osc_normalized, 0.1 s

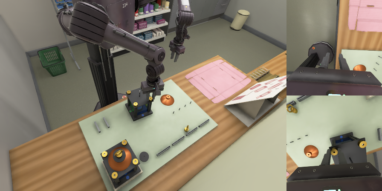R 449 -100 163, 0 -1 -100, -57 -82 1, 22. L 356 297 161, 0 0 -100, 94 -34 0, 29. Base. Camera 712 -543 818, -36 51 -78, 77 64 6

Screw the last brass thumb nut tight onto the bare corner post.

[0.002, 0.000, -0.001, -0.001, 0.001, -0.360, 0.69, 0.000, 0.000, 0.000, 0.000, 0.000, 0.000, 0.47, 0.000, 0.000, 0.000]
